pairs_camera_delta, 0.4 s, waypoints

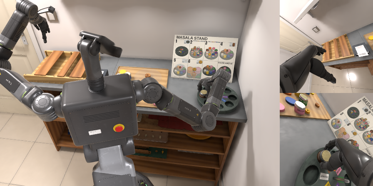R 404 -2 1489, 5 75 66, -42 -58 69, 48, tips 15 14 125, 24 77 126, 6 77 125, -10 43 56, -22 42 51. L -510 -313 1281, 5 75 66, 18 65 -74, 96, tips 15 12 123, 21 -106 124, 4 -106 125, -13 -107 122, -28 -104 102. Base. Camera 1053, -5 -75 -66

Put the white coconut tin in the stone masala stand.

R: position x=-25 y=-32 z=-15 rotation rx=+0.3 ry=-0.6 rz=-0.6 grip=+12 thumb thumb_x=+0 thumb_y=-5 thumb_z=+0 index index_x=+0 index_y=+8 index_z=+0 middle middle_x=+0 middle_y=+6 middle_z=+0 ring ring_x=+0 ring_y=-1 ring_z=+4 little little_x=+0 little_y=-1 little_z=+4 | L: position x=-1 y=+0 z=+0 rotation rx=+0.0 ry=+0.0 rz=+0.0 | base forward=+1 left=+0 turn_left=+0.0
